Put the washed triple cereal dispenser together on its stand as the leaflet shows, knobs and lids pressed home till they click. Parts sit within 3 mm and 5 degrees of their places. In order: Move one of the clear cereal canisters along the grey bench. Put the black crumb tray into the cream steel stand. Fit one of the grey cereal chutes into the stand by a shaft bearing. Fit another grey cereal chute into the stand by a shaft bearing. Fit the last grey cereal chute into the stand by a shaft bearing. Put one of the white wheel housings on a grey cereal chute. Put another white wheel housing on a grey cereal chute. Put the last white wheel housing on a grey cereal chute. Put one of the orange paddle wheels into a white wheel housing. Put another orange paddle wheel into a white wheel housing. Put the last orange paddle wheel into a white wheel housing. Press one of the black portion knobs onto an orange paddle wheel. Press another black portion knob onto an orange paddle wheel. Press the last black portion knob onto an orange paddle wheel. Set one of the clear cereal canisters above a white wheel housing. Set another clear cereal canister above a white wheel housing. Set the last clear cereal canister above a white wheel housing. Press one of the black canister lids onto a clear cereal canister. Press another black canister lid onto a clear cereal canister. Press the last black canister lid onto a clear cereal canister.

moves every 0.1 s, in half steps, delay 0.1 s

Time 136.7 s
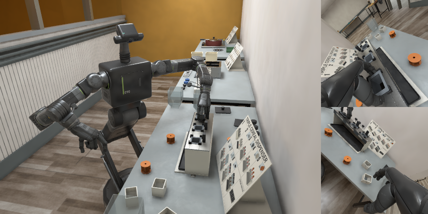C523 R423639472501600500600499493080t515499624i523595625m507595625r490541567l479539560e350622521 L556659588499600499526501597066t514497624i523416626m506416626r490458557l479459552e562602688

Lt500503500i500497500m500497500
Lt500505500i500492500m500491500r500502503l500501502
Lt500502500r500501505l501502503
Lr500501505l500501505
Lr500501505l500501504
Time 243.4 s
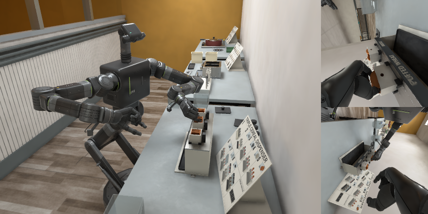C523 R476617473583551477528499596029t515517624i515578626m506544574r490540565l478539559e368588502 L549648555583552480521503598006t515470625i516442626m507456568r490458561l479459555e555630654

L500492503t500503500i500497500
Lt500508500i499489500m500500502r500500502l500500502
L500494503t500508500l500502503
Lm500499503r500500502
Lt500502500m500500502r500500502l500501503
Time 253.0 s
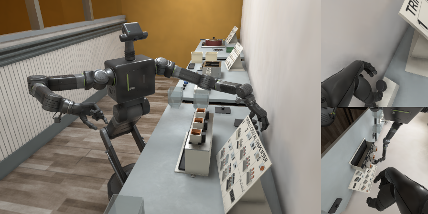C523 R430617488570551450558499581029t515517624i515578626m506544574r490540565l478539559e338589552 L632667560500600500429500570050t515485624i524420626m506421625r490460567l479461560e572624643

L501506506
L503516510
L503528510
L501536506
L498534503
L499526502
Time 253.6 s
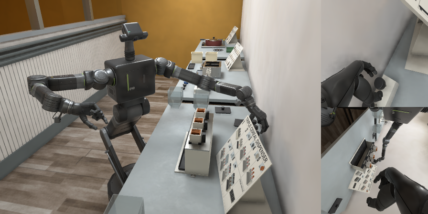C523 R430617488570551450558499581029t515517624i515578626m506544574r490540565l478539559e338589552 L632673562500600500429500570050t515485624i524420626m506421625r490460567l479461560e571627644

L502512501
hold
L499498502
hold
hold
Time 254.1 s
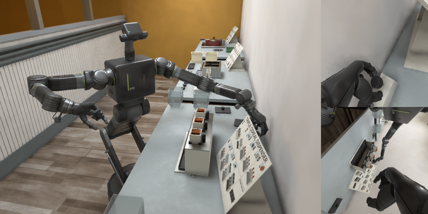C523 R430617488570551450558499581029t515517624i515578626m506544574r490540565l478539559e338589552 L632676561500600500429500570050t515485624i524420626m506421625r490460567l479461560e571628644

hold
Lt500495500i500505500m500505500
hold
Li500506500m500505500
Lt500497500i500506500m500505500
Lt500497500i500506500m500505500
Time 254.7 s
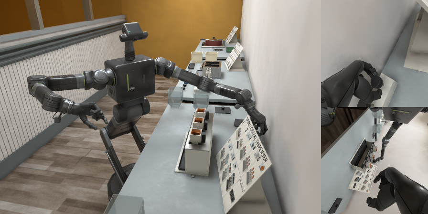C523 R430617488570551450558499581029t515517624i515578626m506544574r490540565l478539559e338589552 L632676562500600500429500570039t515481624i524426626m506426625r490460567l479461560e571628644

Li500506500m500505500
Lt500497500i500506500m500505500
Lt500497500i500501499m500505500
Lt500496500i500504499m500502499r500500499
Lt501485497i499509498m500506497r500500497l500500498
Lt502475493i498514496m500511495
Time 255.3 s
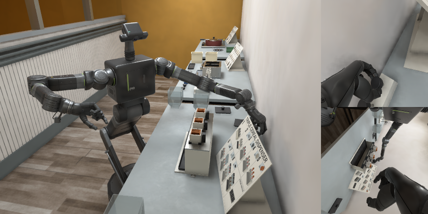C523 R430617488570551450558499581029t515517624i515578626m506544574r490540565l478539559e338589552 L632676561500600500429500570031t515478624i524432625m506432625r490460566l479461560e571627644

Lt502473491i498515495m500513495r500500497l501500497
Lt502472491i498516495m499514495r500500497
Lr500500497l501499497
Lt503473491r500500497
Lm500514495r500500497l500500498
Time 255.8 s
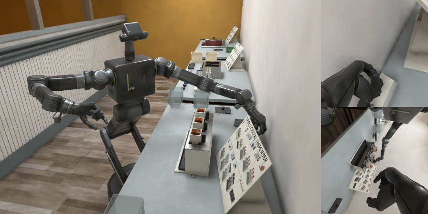C523 R430617488570551450558499581029t515517624i515578626m506544574r490540565l478539559e338589552 L632676561500600500429500570028t515476624i525433625m505433625r490460561l479460555e571628644

Lr500500497l500500498
L500496503
L500482503r500499498l500499498
L500464503
L500444503
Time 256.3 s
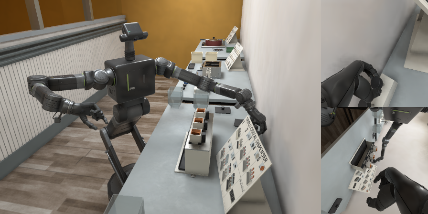C523 R430617488570551450558499581029t515517624i515578626m506544574r490540565l478539559e338589552 L632674562500600500429500570028t515476624i525433625m506433625r491459558l479460552e571627644

L499436502r499499499l500499499
L499430502
L494430501
L484432501502502497500i497516495r500498499
L468434499505504494500e509476514
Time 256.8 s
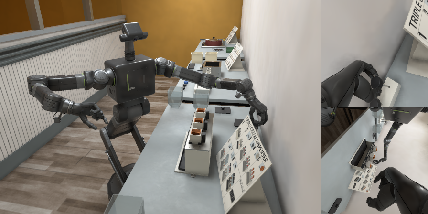C523 R430617488570551450558499581029t515517624i515578626m506544574r490540565l478539559e338589552 L631658562500600500429500570028t515476624i525433625m506433625r490458556l478458551e573622645

L442436497507510488500
L418436497509514484500
L401436496510516483500
L396436496511516481500
L395436495513516479500
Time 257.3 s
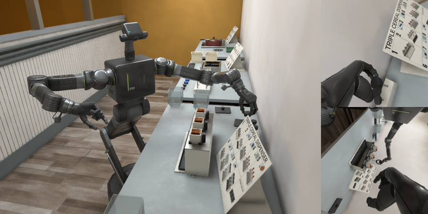C523 R430617488570551450558499581029t515517624i515578626m506544574r490540565l478539559e338589552 L614642561514599506437504577028t515476624i524433625m506433625r490457556l478458551e575618650

L393440493513516479500
L392444492514518478500
L388450490513520475500e497478463
L387456489515520473500e494476454
L385464487515522473500
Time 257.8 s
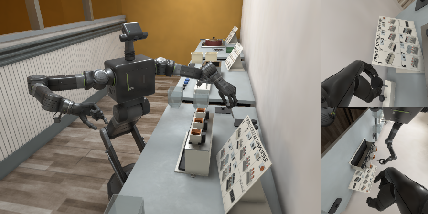C523 R430617488570551450558499581029t515517624i515578626m506544574r490540565l478539559e338588552 L587628558536592513451507587028t515476624i524433625m506433625r490457556l478458551e575614646

L386472486516522472500
L390480484517524470500
L393488483517524470500
L397494484517522470500e470476426
L400498484516522472500e469454430
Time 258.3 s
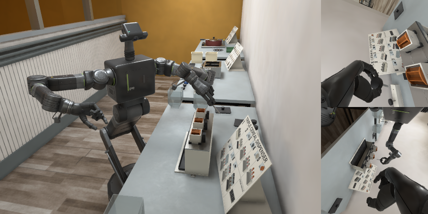C523 R430617488570551450559498581029t515517624i515578626m506544574r490540565l478539559e338588552 L560622554561578515471504596028t515476624i524433625m506433625r490457556l478458551e571610630

L400500484516522472500e467430431
L402502485516522472500e459418430
L402506485517522470500e447414426
L405508484517524470500e433410429
L410510484516522472500e424428431
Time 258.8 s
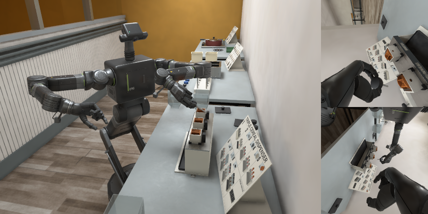C523 R430617488570551450558498581029t515517624i515578626m506544574r490540565l478539559e338589552 L535622549582556511490495599028t515476624i524433625m506433625r490457556l478458551e562593611

L413516483516522472500e423462433
L417526484516522472500e423494436
L423536483516524472500e425506443
L428540479516524472500e425524447
L434554479516524472500e434550454
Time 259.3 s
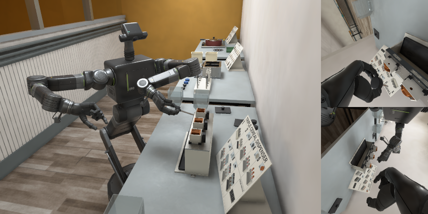C523 R430617488570551450558499581029t515517624i515578626m506544574r490540565l478539559e338588552 L512629543596530498509479597028t515476624i524433625m506433625r490457556l478458551e539586592

L439566478514524471500e435566460
L446578475514524471500e445582470
L456584475516522472500e453592480
L479584472515522473500e472590494
L503572470512520477500e494576505
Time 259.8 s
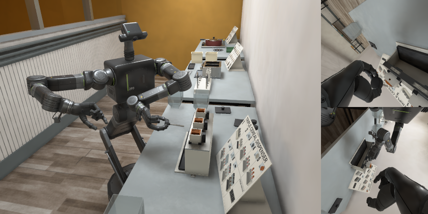C523 R430617488570551450558499581029t515517624i515578626m506544574r490540565l478539559e338588552 L500646536598508483519464591028t515476624i524433625m506433625r490457556l478458551e528601586

L527544477508512486500e517552515
L537520487e529536519
L529500494500502500500e522516514
hold
hold
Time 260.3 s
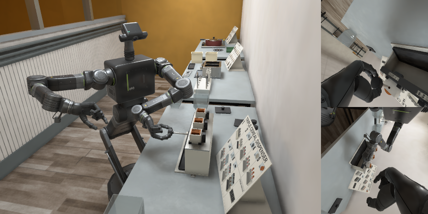C523 R430616488570551450558499581029t515517624i515578626m506544574r490540565l478539559e338588552 L505654531597500476522458588028t515476624i524433625m506433625r490457556l478458551e531614589

hold
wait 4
L502498501
hold
hold
L504500501500498497500
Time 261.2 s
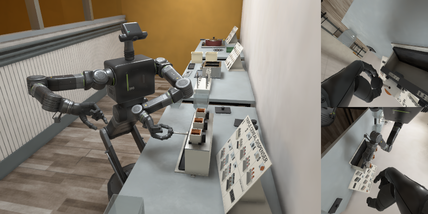C523 R430617488570551450558498581029t515517624i515578626m506544574r490540565l478539559e338588552 L505654531597501476522458588028t515476624i524433625m506433625r490457556l478458551e531614589

L506502502499498494500e496516502
L506502502499498494500e498522503
L508502503500498497500e499522504
L513500499500498497500e505516506
L520498497e512516511
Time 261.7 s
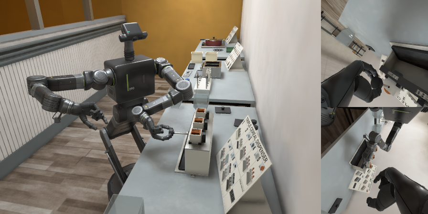C523 R430617488570551450558498581029t515517624i515578626m506544574r490540565l478539559e338588552 L507654531597497478519457588028t515476624i524433625m506433625r490457556l478458551e532618590

L529498494e521518515
L536498494e525522521
L538498493e526522522
L539498491e524512518
L538498493
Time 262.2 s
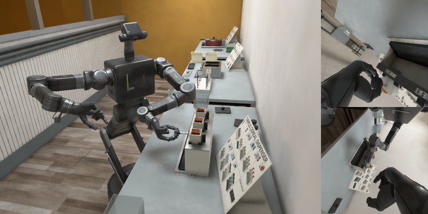C523 R430617488570551450558499581029t515517624i515578626m506544574r490540565l478539559e338589552 L515654529597497478519457588028t515476624i524433625m506433625r490457556l478458551e538622595

L538498493
L536496492
L538498493
L534498495
L528498496
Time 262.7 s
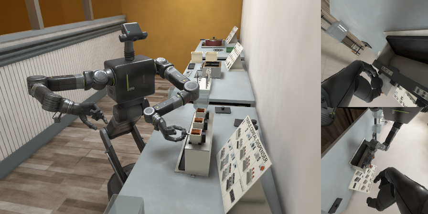C523 R430617488570551450558498581029t515517624i515578626m506544574r490540565l478539559e338589552 L524654527597497478518457588028t515476624i524433625m506433625r490457556l478458551e543621598

hold
hold
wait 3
L507498500
L513498499
L522498497
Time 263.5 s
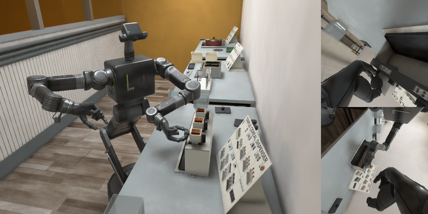C523 R430617488570551450558498581029t515517624i515578626m506544574r490540565l478539559e338589552 L526654526597497478519457588028t515476624i524433625m506433625r490457556l478458551e545621599

L531498495
L535498493
L536498494
L536498494
L534498495
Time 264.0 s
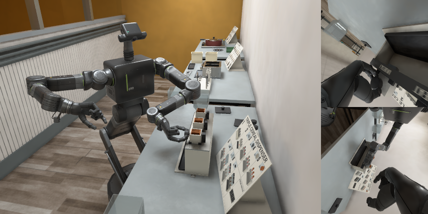C523 R429616488571550450559498581029t515517624i515578626m506544574r490540565l478539559e338589552 L527654526597497477520457588028t515477624i524434625m506434624r490457556l478458551e546621600

L528498496
L521498498
L512498501
L502498504
L496498505
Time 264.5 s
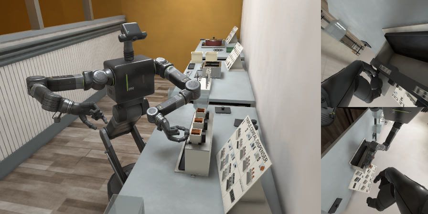C523 R430616488570550450558499581029t515517624i515578626m506544574r490540565l478539559e338589552 L527654526597497477520457588028t515477624i524434625m506434624r490457556l478458551e546621600

L491498506
hold
hold
hold
hold
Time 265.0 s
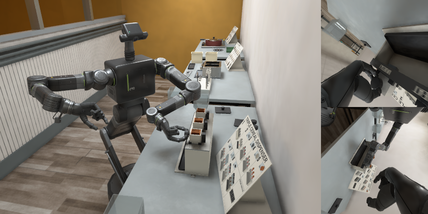C523 R430617488570551450558498581029t515517624i515578626m506544574r490540565l478539559e338589552 L526654526597497478519457588028t515477624i524434625m506433625r490457556l478458551e545621599

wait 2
Lt502479494i498512497m500510496
Lt500493499i499504499m500504499
Lt500501500i500499500m500499500
Lt500501500i500499500m500499500
Lt500501500i500499500m500498500
